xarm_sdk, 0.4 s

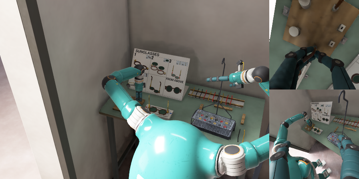R 335 -29 483, 23 78 -58, 78 -51 -37, 126, tips 0 -75 146, 12 74 147, -12 74 147. L 439 549 52, -5 -1 -100, 82 58 -4, 0, tips 0 8 144, 12 -9 147, -12 -3 144. Base. Camera -856 -442 1312, 64 50 -58, 60 -80 -3
right.set_servo_cartesian([335.0, -29.0, 483.1, -147.6, -46.5, 32.3])
right.set_gripper_position(850)
right.move_thumb(0.0, -74.9, 145.6)
right.move_index(11.5, 73.6, 146.7)
right.move_middle(-11.5, 73.6, 146.7)
left.set_servo_cartesian([439.0, 549.3, 51.8, -177.5, -1.0, 125.2])
left.set_gripper_position(0)
left.move_thumb(0.0, 7.6, 144.5)
left.move_index(11.5, -8.6, 146.7)
left.move_middle(-11.5, -2.7, 144.5)
base.move(0.0, 0.0, 0.0)

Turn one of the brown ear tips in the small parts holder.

left.set_servo_cartesian([438.9, 549.3, 49.1, -177.5, -1.0, 125.2])
left.move_thumb(0.0, 9.9, 144.7)
left.move_index(11.5, -10.9, 146.7)
left.move_middle(-11.5, -4.7, 144.6)
base.move(0.1, 0.0, 0.0)
